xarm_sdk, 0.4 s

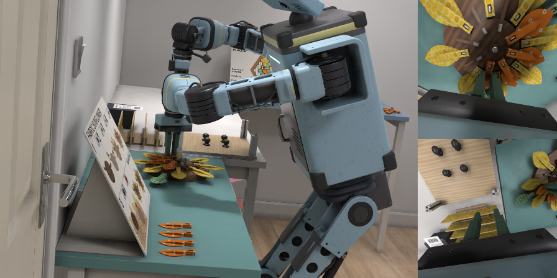R 404 -355 202, 0 0 -100, 1 100 0, 28. L 422 -114 51, 0 -1 -100, 92 39 0, 12. Base. Camera 513 1969 587, -10 -97 -22, -99 7 11
right.set_servo_cartesian([403.8, -354.9, 202.1, -180.0, -0.2, 179.7])
right.set_gripper_position(220)
left.set_servo_cartesian([422.1, -114.1, 50.6, -179.7, 0.6, 112.8])
left.set_gripper_position(89)
base.move(0.0, 0.0, 0.0)

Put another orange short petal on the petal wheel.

right.set_servo_cartesian([403.8, -354.9, 202.3, -180.0, -0.1, 179.7])
left.set_servo_cartesian([422.2, -114.0, 50.5, -179.7, 0.5, 112.8])
left.set_gripper_position(242)
base.move(0.0, 0.1, 0.0)
